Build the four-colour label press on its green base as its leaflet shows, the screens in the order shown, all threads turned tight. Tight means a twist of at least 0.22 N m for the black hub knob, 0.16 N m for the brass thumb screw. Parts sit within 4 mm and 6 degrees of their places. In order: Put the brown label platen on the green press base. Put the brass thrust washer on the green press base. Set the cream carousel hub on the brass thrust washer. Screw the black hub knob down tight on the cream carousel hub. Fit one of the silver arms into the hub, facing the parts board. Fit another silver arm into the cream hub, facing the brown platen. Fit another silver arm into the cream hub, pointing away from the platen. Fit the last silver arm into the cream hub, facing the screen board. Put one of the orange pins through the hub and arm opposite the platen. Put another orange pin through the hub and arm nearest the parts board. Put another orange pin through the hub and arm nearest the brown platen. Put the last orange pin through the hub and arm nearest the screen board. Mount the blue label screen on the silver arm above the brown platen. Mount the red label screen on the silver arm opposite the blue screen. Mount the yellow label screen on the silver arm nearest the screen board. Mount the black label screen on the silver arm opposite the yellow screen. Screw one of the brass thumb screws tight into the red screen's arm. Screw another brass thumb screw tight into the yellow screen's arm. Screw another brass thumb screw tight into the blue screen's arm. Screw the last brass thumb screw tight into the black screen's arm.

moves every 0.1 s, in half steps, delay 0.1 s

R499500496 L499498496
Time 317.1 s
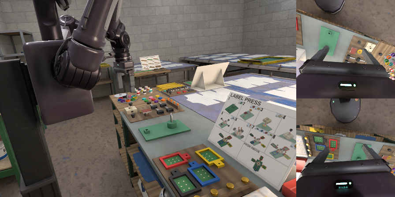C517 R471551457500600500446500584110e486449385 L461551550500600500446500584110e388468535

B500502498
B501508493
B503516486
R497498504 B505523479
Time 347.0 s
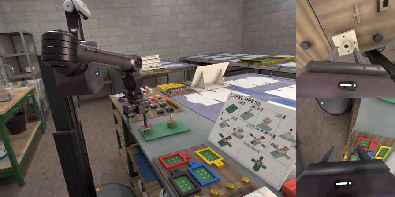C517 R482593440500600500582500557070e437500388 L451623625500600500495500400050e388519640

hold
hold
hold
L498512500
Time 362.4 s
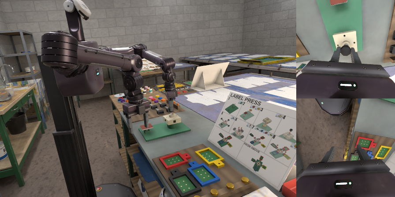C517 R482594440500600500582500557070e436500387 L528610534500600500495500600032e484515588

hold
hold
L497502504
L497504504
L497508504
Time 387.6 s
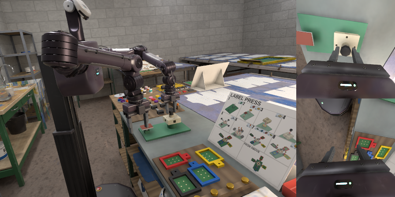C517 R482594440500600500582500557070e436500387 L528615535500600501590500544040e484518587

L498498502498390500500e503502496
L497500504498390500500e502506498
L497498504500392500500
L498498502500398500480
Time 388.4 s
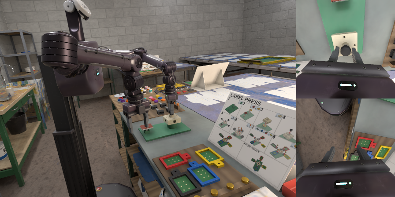C517 R482594440500600500582500557070e436500387 L528615534500600500488500599039e484522588

hold
L497498504500508500500
L498498502500550500500e501482492
L498498502500594500500
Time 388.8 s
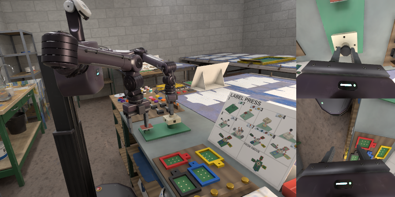C517 R482594440500600500582500557070e436501387 L528615534500600500496500600032e484522588

L497498504500612500500
L497498504500616500500
L497498504500616500500e506470487
L497498504500616500500
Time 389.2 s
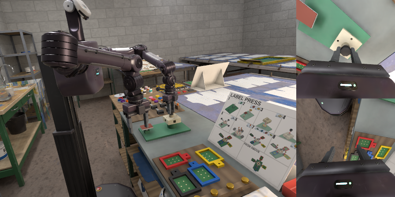C517 R482594440500600500582500557070e436500387 L528615534500600500573500569032e484517587

L497498504500618500500
L497498504500618500500e502472482
L497498504500616500500
L497498504500616500500e501468476
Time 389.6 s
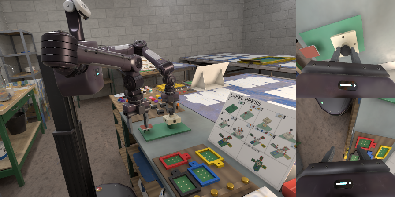C517 R482594440500600500582500557070e436500387 L528615534500600500599500485032e485510584

L497498504500616500500
L497498504500616498500e500484488
L497498504500616498500e501498496
L497498504500616498500e503508494
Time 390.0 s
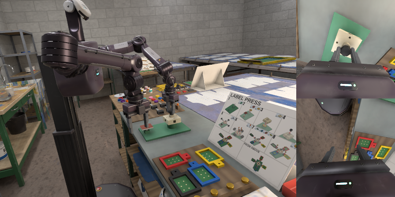C517 R482594440500600500582500557070e436500387 L528615534500600500551500414032e485504581

L499498504500616498500e503510496
L499496504500616500500e501502496
L500496502500616500500e501500494
L498496502500616498500e500500498
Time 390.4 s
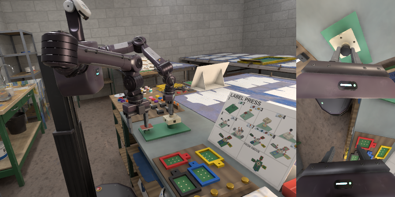C517 R482594440500600500582500557070e436500387 L528615535500600500465500406032e485504581

L498496502500616498500e500500498
L498496502500618500500e501502496
L498496502500618500500e501498492
L498496502500616500500e501498494
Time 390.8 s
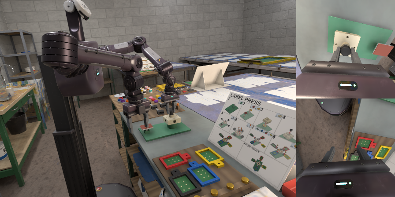C517 R482594440500600500582500557070e436500387 L528615535500600500402500480032e485504581

L498496502500616500500e501502496
L498496502500608500500
L498496502500568500500
L498496502500526500500
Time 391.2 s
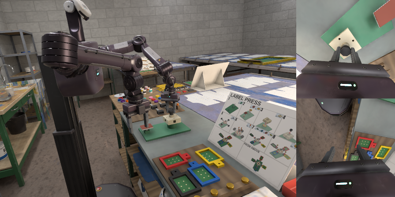C517 R482594440500600500582500557070e436501387 L528615535500600500412500547033e485503580

hold
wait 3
L496494501
hold
hold
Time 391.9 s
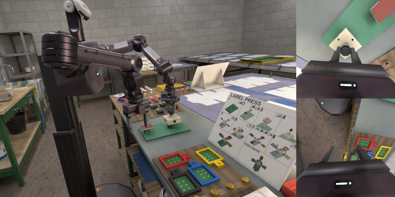C517 R482594440500600500582500557070e436501387 L528615535500600500414500551032e484502580

hold
L496494501500502500510
hold
hold
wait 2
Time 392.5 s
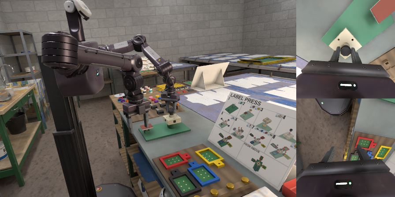C517 R482594440500600500582500557070e436501387 L528614534500600500414500552042e484501580

hold
L500492502
L498478502
L497462504500498500500
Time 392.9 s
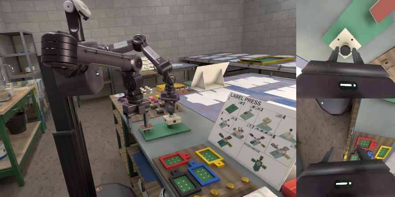C517 R482594440500600500582500557070e436501387 L528614534500600500415500552042e484501580

L497454510500494500500
L495464526500476500500
L493486552500450500500
L492504574500428500500
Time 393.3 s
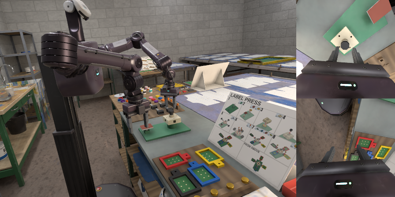C517 R482594440500600500582500557070e436501387 L527605537500600500410500544042e483497584

L492512590500414500500
L489516593498408500494
L489518593500404500500
L489518593500404500500
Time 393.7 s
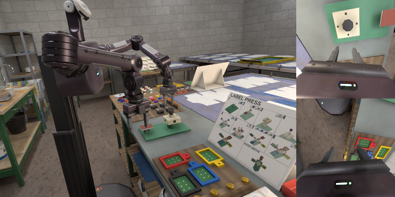C517 R482594440500600500582500557070e436501387 L526608555500600500401500483042e478501600

L489518593500406498500
L489518593500406500500
L491518594500406500500
L491520594500406500500
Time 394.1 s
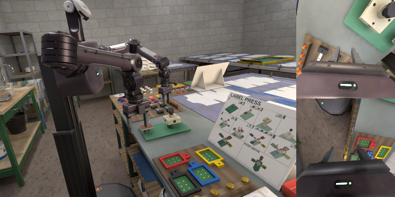C517 R482594440500600500582500557070e436501387 L524612578500600500446500416036e469509617

L492518592500406500500
L490518591500406500500e472516529
L490520591502404500500
L490520591502406500500
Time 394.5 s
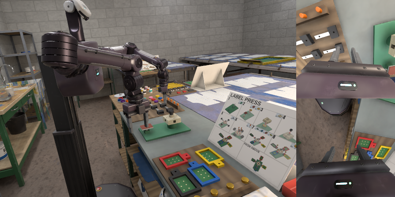C517 R482593440500600500582500557070e436500387 L523616596500600500507500400036e463512624

L490520591500406500500
L492518592500406498500
L492520592500406498500
L492520592500406500500
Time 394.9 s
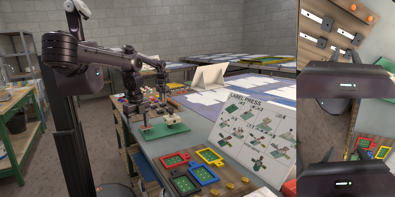C517 R482594440500600500582500557070e436500387 L521622619500600500578500438036e455518630

L490518591500406500500
L490518587500410500500
L491516580500418500500
L494512562502434498500e509514493
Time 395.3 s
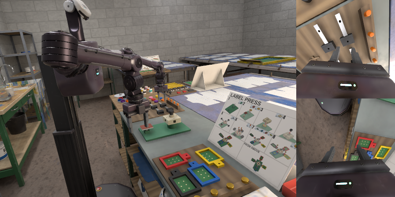C517 R482593440500600500582500557070e436500387 L519627640500600499600500504036e453523631

L494508542502454498500e509510493
L495502522500474500500e509506491
hold
hold
